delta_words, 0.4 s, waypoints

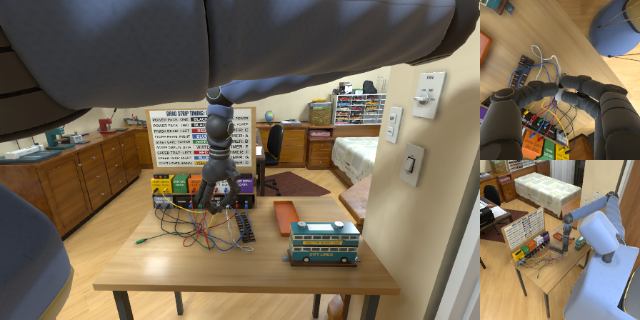R -74 367 628, -6 100 6, -79 -1 -62, 3, tips 0 -14 159, 15 10 160, -15 13 161. Base. Camera 556, -1 31 95, 100 2 0

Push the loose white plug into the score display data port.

R right 56 up 35 away 81 cw 12 close 3t500512492i500492495m500488494 B500500500
